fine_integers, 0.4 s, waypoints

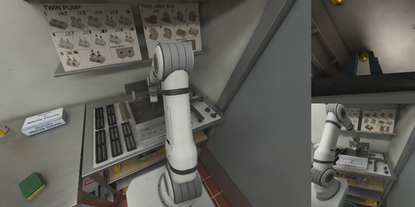R 557 -69 961, 0 0 -100, -97 24 0, 23. Base. Camera 1 121 1542, 68 -25 -68, -35 -94 0
55714,-6908,96133,19277,-24752,-27,2283,0,0,0

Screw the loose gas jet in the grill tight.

55735,-6908,96101,25555,-18207,-12,0,12,0,-1
